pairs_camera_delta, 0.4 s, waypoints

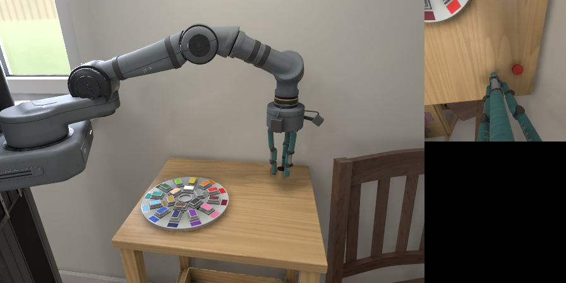R 208 82 886, 4 91 41, -48 -34 81, 30. Base. Camera 500, -4 -91 -41

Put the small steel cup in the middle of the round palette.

position x=-147 y=+4 z=-41 rotation rx=-0.5 ry=-0.1 rz=+0.2 grip=-2 | base forward=+0 left=+0 turn_left=+0.0
